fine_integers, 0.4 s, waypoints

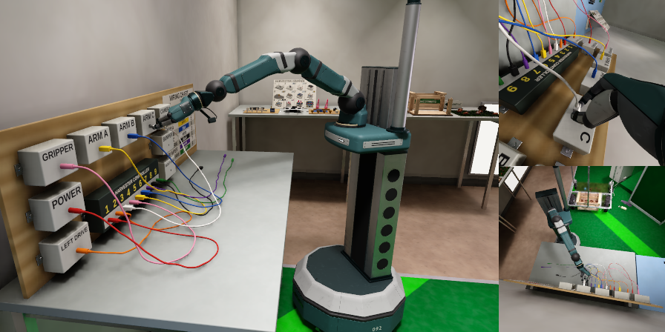R 890 163 268, 79 -41 -46, 46 89 0, 3, tips 16 33 124, 16 59 125, 7 45 63. Base. Camera 871 1351 491, -23 -92 -31, -97 25 -1
88997,16256,26806,4840,20004,-2983,334,1568,3345,12374,1571,5893,12511,695,4465,6293,0,0,0

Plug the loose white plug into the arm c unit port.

89009,16118,26611,4822,20003,-2954,0,1737,5005,11789,1873,4176,11817,692,4473,6294,0,0,0
